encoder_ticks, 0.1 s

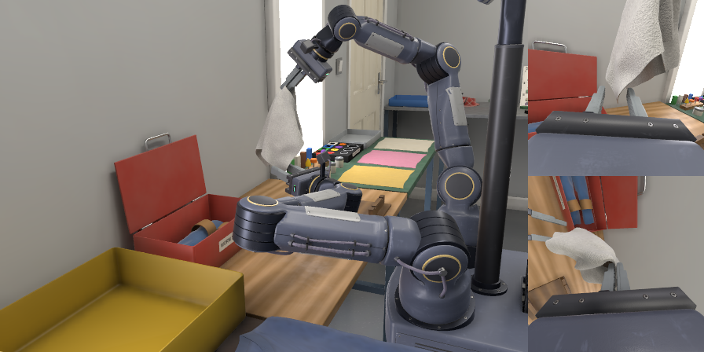R joints -4 15 49 74 -57 79 -45, 502 -91 417, 71 0 -71, 71 0 71, 3. L joints 23 71 69 131 -4 -83 -80, 491 -27 208, 91 -37 17, -37 -93 0, 39. Torso joints 423. Camera -61 1112 560, 45 -85 -28, -89 -46 -4
2000,2219,2608,2890,1399,2951,1536,3,2307,2856,2838,3541,1997,1107,1133,39,423

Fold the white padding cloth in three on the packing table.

2000,2219,2608,2890,1399,2951,1536,5,2307,2854,2839,3534,1999,1115,1134,39,423
